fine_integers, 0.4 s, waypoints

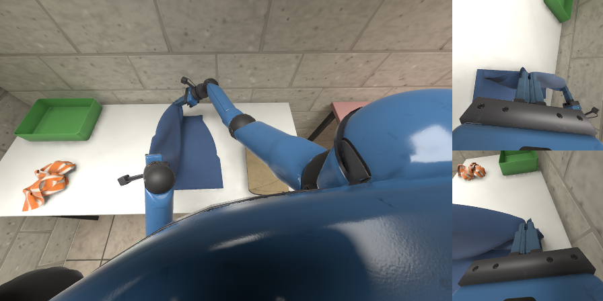R 763 -15 165, 36 77 -53, 92 -38 8, 4. L 417 155 247, 66 27 -70, 75 -30 59, 4. Base. Head -22 63. Camera 90 -24 814, 42 -17 -89, -38 -93 0
76302,-1542,16489,-19544,-13812,-11562,415,41692,15457,24699,21080,17027,10931,360,0,0,0,-3848,10991

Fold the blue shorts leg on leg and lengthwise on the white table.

76396,-1172,16579,-19545,-13827,-11577,207,41828,15962,24763,21057,17030,10958,268,-180,-452,9,-3851,10989
